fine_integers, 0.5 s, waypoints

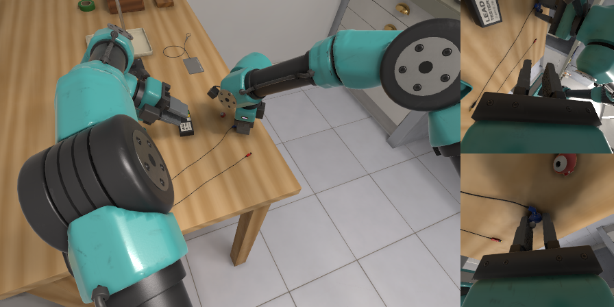R 740 -118 14, -1 -1 -100, 81 -59 0, 20. L 750 70 129, -28 -78 -56, -20 -53 83, 22. Camera 283 201 633, 50 -31 -81, -43 -90 8
74012,-11839,1423,27939,14239,-189,2012,75043,6964,12864,21431,-3841,-1936,2225

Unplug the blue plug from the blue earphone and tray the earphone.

74011,-11845,1445,27943,14234,-187,1151,75048,6968,12863,21431,-3841,-1936,2225
